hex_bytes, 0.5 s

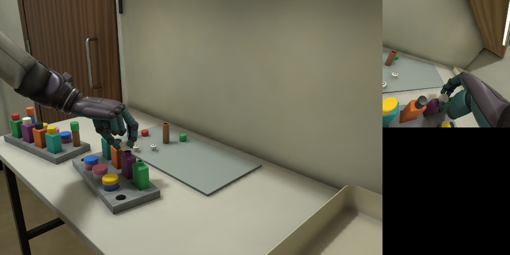R -152 324 727, 37 93 0, 93 -37 1, 15, tips 16 30 124, 24 60 125, 7 61 125, -10 43 56, -22 42 51. Base. Camera 430, 0 37 93, 100 -1 0

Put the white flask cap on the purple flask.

7F97F0860800800800FFA8007D48087FC8118077FC824819800800800800800800800800800
